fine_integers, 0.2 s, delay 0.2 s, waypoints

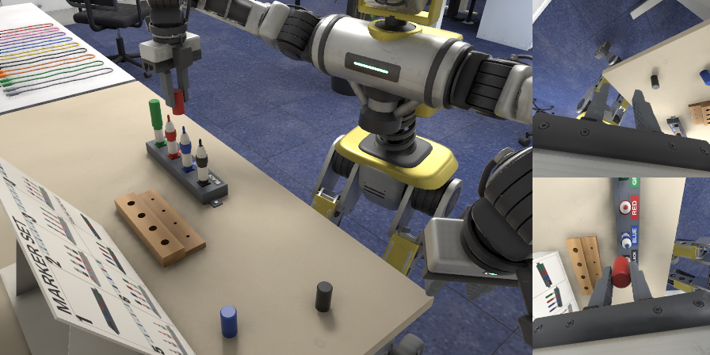R 350 -302 218, 0 1 -100, -100 1 0, 25. L 453 322 210, -31 -22 -92, 58 -82 0, 35. Base. Camera 854 387 601, -62 -54 -57, -66 75 1
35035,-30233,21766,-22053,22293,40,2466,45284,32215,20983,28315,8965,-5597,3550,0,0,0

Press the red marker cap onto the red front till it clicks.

32498,-37407,20091,-22143,22442,-115,1661,45265,32210,20996,28323,9102,-5575,3550,12,-7,-3
